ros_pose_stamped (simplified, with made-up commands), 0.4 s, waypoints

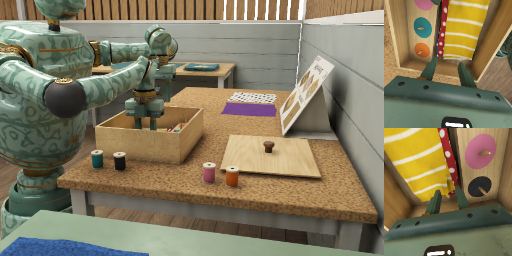R 481 -95 856, 1 -1 -100, 100 0 1, 34. L 465 92 944, 1 0 -100, -100 1 -1, 51. Base. Camera 872 -1071 1202, -23 93 -29, 97 24 0
right_pose: {position: {x: 0.4808, y: -0.0950, z: 0.8565}, orientation: {x: 0.707, y: 0.707, z: 0.001, w: 0.004}}
right_gripper: {position: 0.0342}
left_pose: {position: {x: 0.4649, y: 0.0916, z: 0.9436}, orientation: {x: -0.703, y: 0.711, z: -0.001, w: 0.003}}
left_gripper: {position: 0.0507}
base: {forward: 0.0000, left: 0.0000, turn_left: 0.000}

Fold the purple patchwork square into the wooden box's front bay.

right_pose: {position: {x: 0.4648, y: -0.0867, z: 0.9401}, orientation: {x: 0.707, y: 0.708, z: 0.001, w: 0.005}}
right_gripper: {position: 0.0502}
left_pose: {position: {x: 0.4648, y: 0.0917, z: 0.9435}, orientation: {x: -0.703, y: 0.711, z: -0.001, w: 0.003}}
base: {forward: -0.0001, left: -0.0002, turn_left: 0.000}
